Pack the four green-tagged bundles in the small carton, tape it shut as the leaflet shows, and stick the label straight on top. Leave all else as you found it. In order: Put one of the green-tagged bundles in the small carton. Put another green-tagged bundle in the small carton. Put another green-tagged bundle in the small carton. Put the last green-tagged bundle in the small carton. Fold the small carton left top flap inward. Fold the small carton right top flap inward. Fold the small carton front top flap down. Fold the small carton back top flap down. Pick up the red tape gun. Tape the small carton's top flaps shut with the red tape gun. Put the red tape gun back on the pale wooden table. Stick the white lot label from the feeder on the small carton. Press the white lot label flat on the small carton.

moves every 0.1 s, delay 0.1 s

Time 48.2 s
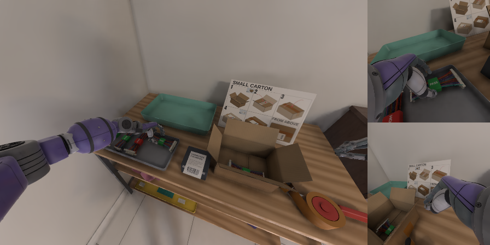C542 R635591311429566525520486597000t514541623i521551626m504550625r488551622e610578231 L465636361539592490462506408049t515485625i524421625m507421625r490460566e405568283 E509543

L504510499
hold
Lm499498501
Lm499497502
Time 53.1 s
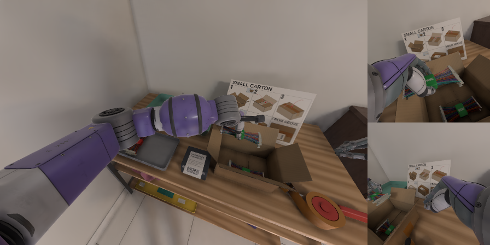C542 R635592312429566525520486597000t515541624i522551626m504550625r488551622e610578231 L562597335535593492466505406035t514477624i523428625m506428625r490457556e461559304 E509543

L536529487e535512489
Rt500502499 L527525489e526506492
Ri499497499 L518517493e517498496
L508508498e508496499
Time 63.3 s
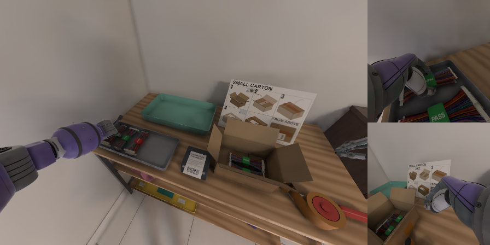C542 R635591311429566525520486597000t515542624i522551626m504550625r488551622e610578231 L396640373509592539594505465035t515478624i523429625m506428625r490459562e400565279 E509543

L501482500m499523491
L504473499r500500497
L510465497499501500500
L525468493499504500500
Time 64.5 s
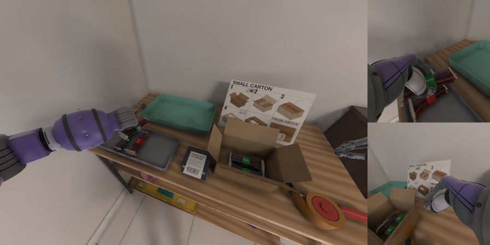C542 R635591311429566525520486597000t515542624i522551626m504550625r488551622e610578231 L443611361519592534583503445034t514478624i523429625m506429625r490458556e399558281 E509543

L559481485499509499500e521504518
L558480485499509499500e524503519
L558482484498509499500e528504520
L559481485499508499500e531502521
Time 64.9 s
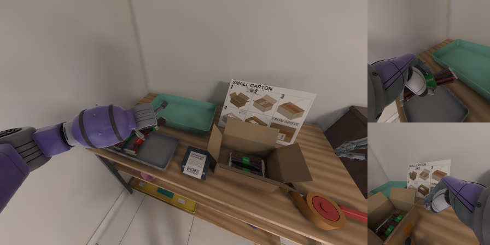C542 R635591311429566525520486597000t515542624i522551626m504550625r488551622e610578231 L468603355524592530576502434034t514478624i523429625m506429625r490458556e408560289 E509543

L559481485499508499500e535501522
L560481485499509500500e538501521
L559481485499510500500e540499519
L559483484499512499500e539498516
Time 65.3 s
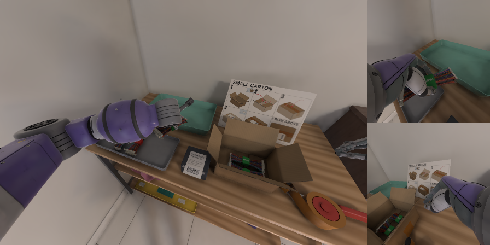C542 R635591311429566525520486597000t515542624i522551626m504550625r488551622e610578231 L492596349528593526567501425034t514478624i523429625m506429625r490458556e424560298 E509543

L557486483498515499500e536497513
L555491483497520499500e530497510
L554495482497526500500e524496507
L553500481497529500500e520497505
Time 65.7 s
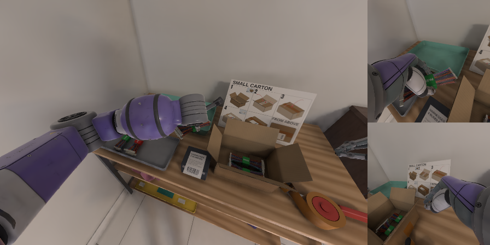C542 R635591311429566525520486597000t515542624i522551626m504550625r488551622e610578231 L516592342534593514544497410034t514478624i523429625m506429625r490458556e437559303 E509543

L553501481496531500500e520497504
L551502481496531500500i498523493r500499499e521497504
L551501481496531499500e523497503
L551503481496530499500e526498502
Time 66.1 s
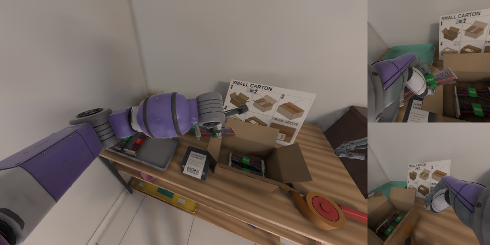C542 R635591311429566525520486597000t515542624i522551626m504550625r488551622e610578231 L538593333535594493501492400034t514478624i524429625m506428625r490457556e447558305 E509543

L550505481497528499500e530499501
L547512480497522499500t504458482m499522491e532503498
L542518479498515499500e532507495
L538525477499508499500e531512492
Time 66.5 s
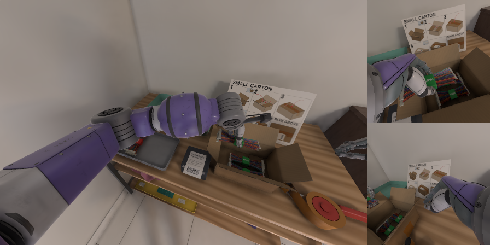C542 R635591311429566525520486597000t515542624i522551626m504550625r488551622e610578231 L558597324530593478469488406034t514478624i524429625m506428625r490457555e460558304 E509543

L532529478
L525525482
L517517488
L508508494
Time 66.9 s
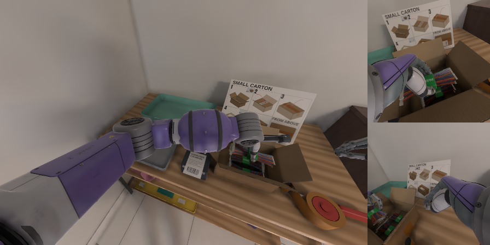C542 R635591311429566525520486597000t515542624i522551626m504550625r488551622e610578231 L569607317530593477467488407034t514478624i524429625m506428625r490457555e470563300 E509543

L502503498
hold
hold
hold
L501508500
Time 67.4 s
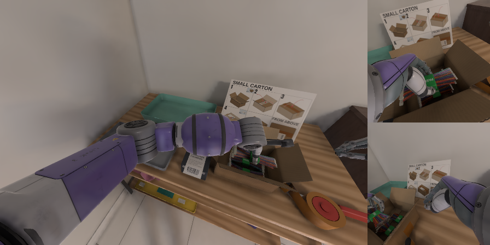C542 R635591311429566525520486597000t515542624i522551626m504550625r488551622e610578231 L569607316530593477467488406034t514478624i524429625m506428625r490457555e470564300 E509543

L501518499
L502532498500500501500
L503540498t506458483m499522492e505515490
L503541498e505515490
